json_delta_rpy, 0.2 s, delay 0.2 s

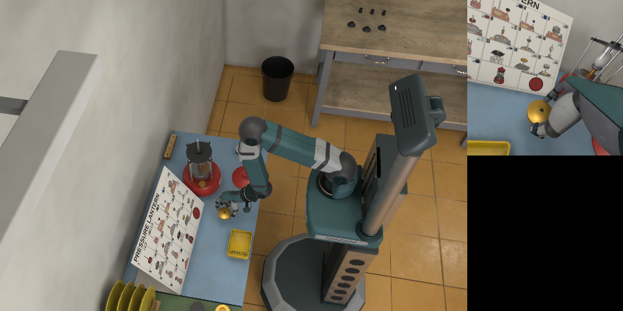R 470 30 75, 20 31 -93, 91 -41 6, 34, tips 15 14 124, 15 80 125, 7 45 66. Base. Camera 280 920 1763, 10 -57 -81, -99 -16 0

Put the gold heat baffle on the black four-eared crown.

{"arm": {"position": {"x": 2.3, "y": -8.0, "z": 0.2}, "rotation": {"roll": 0.3, "pitch": -0.1, "yaw": -0.9}, "grip": 0.19}}
